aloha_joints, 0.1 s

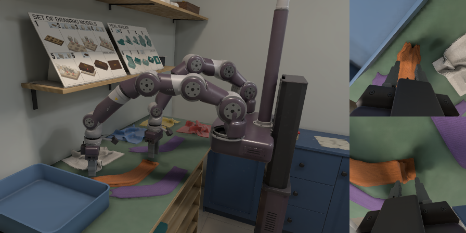R joints -38 51 18 79 0 31 38, 424 96 925, 1 1 -100, 0 -100 -1, 38. L joints 18 65 11 57 -2 44 17, 576 358 923, 5 3 -100, 55 -83 0, 42. Torso joints 813. Base. Camera -75 1094 1463, 35 -89 -29, -92 -38 5
[0.309, 1.134, 0.196, 0.992, -0.028, 0.762, 0.295, 0.44, -0.667, 0.883, 0.321, 1.382, 0.000, 0.537, 0.667, 0.40, 0.813, 0.000, 0.000, 0.000]

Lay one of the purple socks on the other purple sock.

[0.339, 0.991, 0.265, 1.151, -0.014, 0.712, 0.261, 0.44, -0.725, 0.773, 0.371, 1.507, -0.001, 0.478, 0.725, 0.40, 0.813, 0.000, 0.000, 0.000]
